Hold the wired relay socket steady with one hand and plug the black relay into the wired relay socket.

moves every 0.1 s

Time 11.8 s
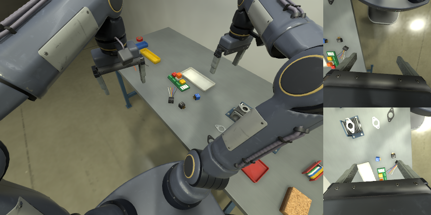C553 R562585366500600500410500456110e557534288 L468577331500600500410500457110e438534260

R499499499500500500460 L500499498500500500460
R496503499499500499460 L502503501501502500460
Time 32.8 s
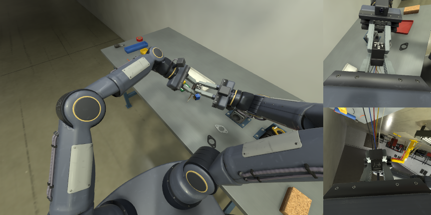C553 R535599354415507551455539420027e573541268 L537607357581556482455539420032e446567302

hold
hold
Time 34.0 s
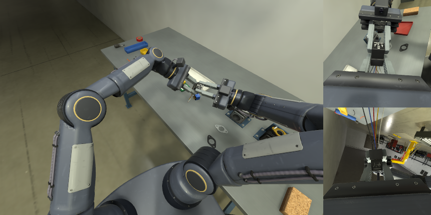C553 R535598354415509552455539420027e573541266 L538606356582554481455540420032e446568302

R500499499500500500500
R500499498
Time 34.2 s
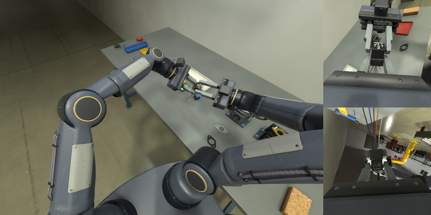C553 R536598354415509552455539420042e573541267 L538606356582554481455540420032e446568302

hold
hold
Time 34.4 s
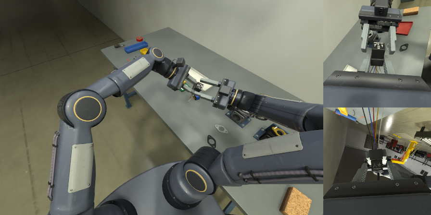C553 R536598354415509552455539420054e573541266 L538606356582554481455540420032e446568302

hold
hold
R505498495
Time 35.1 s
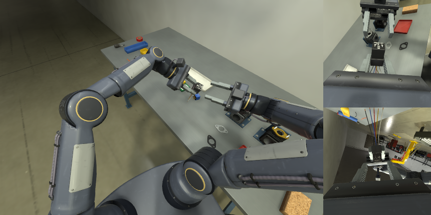C553 R547597347415509552455539420054e573542262 L537607357580556481453541422032e447568303

R527496483499500500500 L493515508507505506500
R518497488 L490520510509508509500
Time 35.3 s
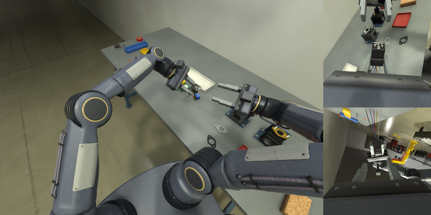C553 R553597344415509552455538420054e573542259 L535611359576562480447543427032e449570304

R509498493 L489520511511509510500
R503499497 L488518510512509511500
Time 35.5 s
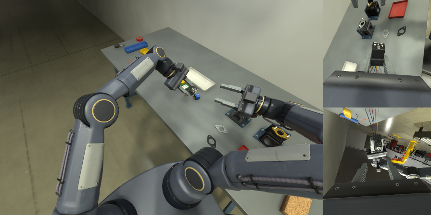C553 R554597343415509552455538419054e573542259 L533616362570569481439544434032e452573305

L488515508512510511500
L489513507512510511500
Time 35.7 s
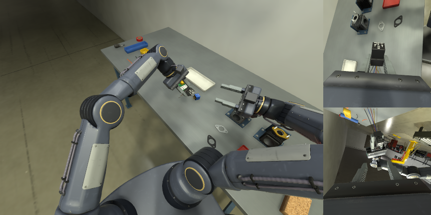C553 R554597343415509552455538419054e574543259 L531619364563576482430544443032e456575305

L489513507512509511500
L488512508512510511500
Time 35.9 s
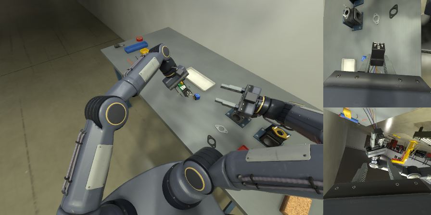C553 R554597343415509552455538419054e574543259 L528622366555582485423543453032e458576305

L488511508512510511500
L488512508512509512500
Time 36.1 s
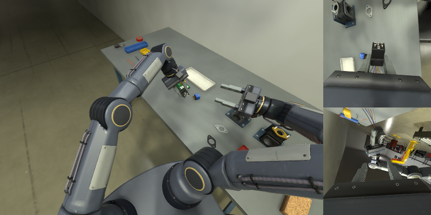C553 R554597343415509552455538419054e574543259 L526625368547588489416540463032e461577305

L489511508512509511500
L489511509513510511500
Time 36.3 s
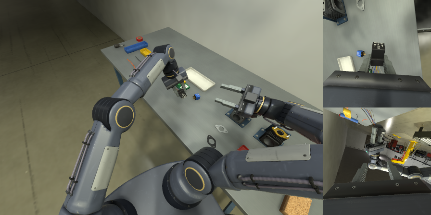C553 R554597343415509552455538419054e574543259 L523628370539592494411536472032e463577304

L488511509513510511500
L489510508512510511500
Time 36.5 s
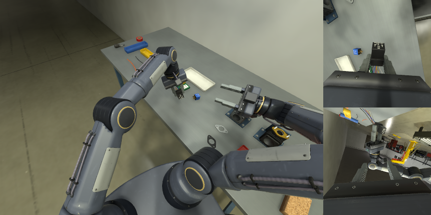C553 R554597343415509552455538419054e574543259 L521630373531595501407531482032e465576304

L489510508512509511500
L489511509512510512500
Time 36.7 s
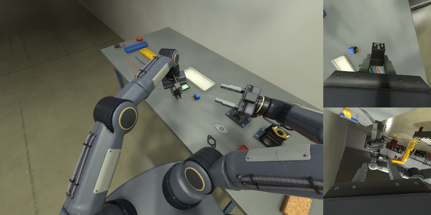C553 R554597343415509552455538419054e574543259 L519633375523597507403524492032e466575302

L488510509512510511500
L488510509512510511500
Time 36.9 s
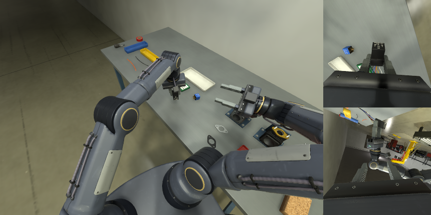C553 R554597343415509552455538419054e574543259 L516635377516598515401516501032e467574301

L489509509512509511500
L491513508511508510500
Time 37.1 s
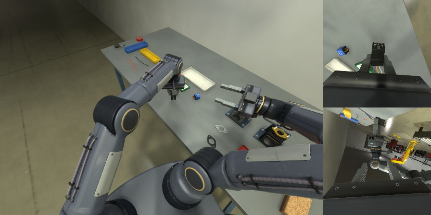C553 R554597343415509552455538419054e574543259 L514638379509597522401508509032e468572300

L492516507509507508500
L494521504506505505500
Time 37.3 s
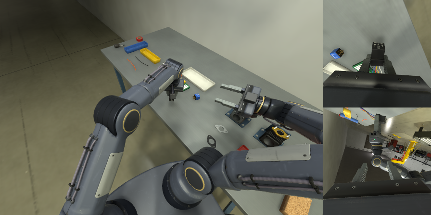C553 R554597343415509552455538419054e574543259 L513642381505596528401501514032e469571299

L497525501503502503500
L499522500
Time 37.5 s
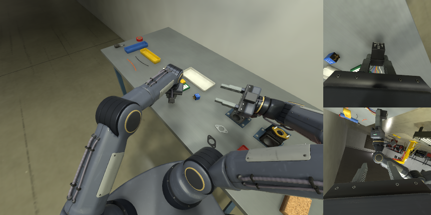C553 R554597343415509552455538419054e574543259 L512648381504596529401499515032e469572299

L500516499501500500500
L499509498
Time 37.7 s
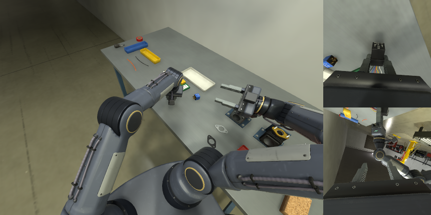C553 R554597343415509552455538419054e574543259 L512651381504595530401499515032e470573300

hold
hold
hold
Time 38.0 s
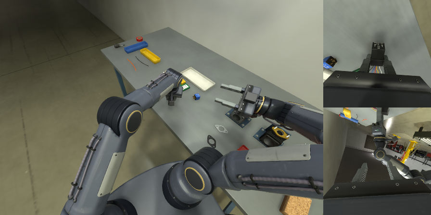C553 R554597343415509552455538419054e574543259 L512651381504595530401500515032e470573300

L500502499
L500505500
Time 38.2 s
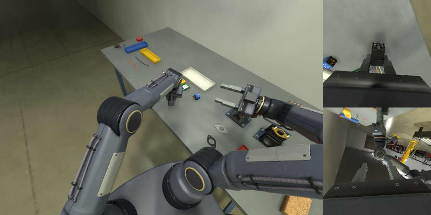C553 R554597343415509552455538419054e574543259 L512652381504595530401500515032e470573300

L500506500
L499505499
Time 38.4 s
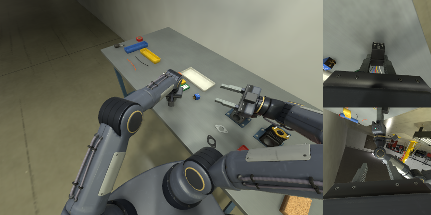C553 R554597343415509552455538419054e574543259 L512653382504595530401500515032e470574300

L499503499
hold
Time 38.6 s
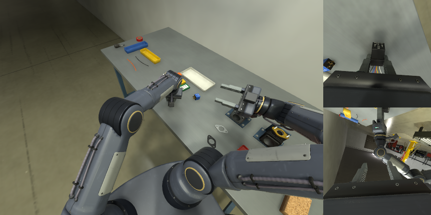C553 R554597343415509552455538419054e574543259 L512654382504595530401500515032e470575301

hold
hold
L500499498500501500527
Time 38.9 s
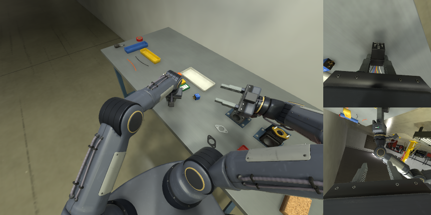C553 R554597343415509552455538419054e574543259 L512654382504595530401500515032e470575301

hold
L500499499500500500500
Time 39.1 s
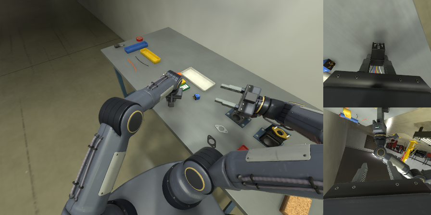C553 R554597343415509552455538419054e574543259 L512654382504595530401500516032e470575301

hold
hold
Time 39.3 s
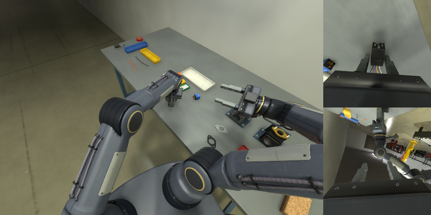C553 R554597343415509552455538419054e574543259 L512654382504595530401500516048e470575301

hold
hold
hold
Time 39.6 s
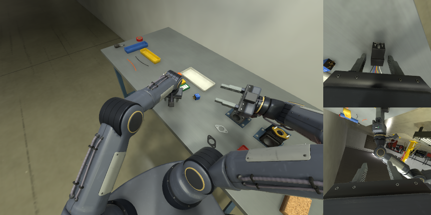C553 R554597343415509552455538419054e574543259 L512654382504595529401500516059e470575301

L499495499
L499487499
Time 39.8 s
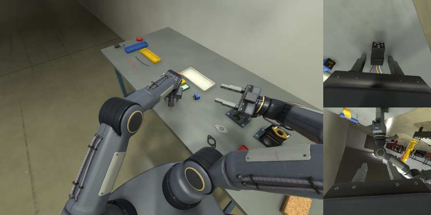C553 R554597343415509552455538419054e574543259 L512653382504595529401500516059e470575301

L500474499
L500462499
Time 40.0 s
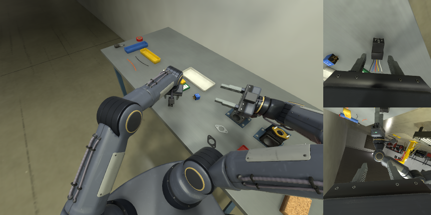C553 R554597343415509552455538419054e574543259 L512647382504595530401500516059e469573300

L500456499
L499455499
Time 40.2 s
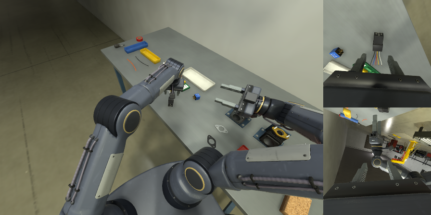C553 R554597343415509552455538419054e574543259 L512637382504595530401500516059e469570298

L499461499
L499472499
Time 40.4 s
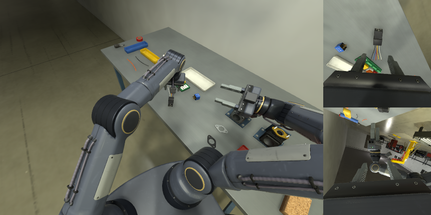C553 R554597343415509552455538419054e574543259 L512629382504595530401500516059e469569297

L500485499
L500493499
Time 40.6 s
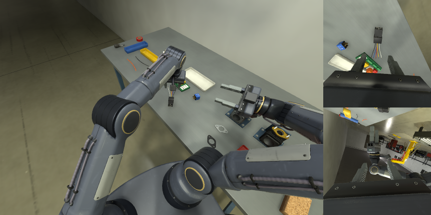C553 R554597343415509552455538419054e574543259 L512627382504595529401500516059e469569297

hold
hold
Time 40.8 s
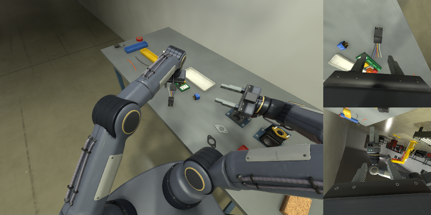C553 R554597343415509552455538419054e574543259 L512627382504595529401500516059e469569297

hold
hold
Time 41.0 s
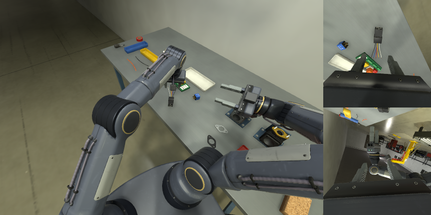C553 R554597343415509552455538419054e574543259 L512627382504595529401500516059e469569297

hold
hold
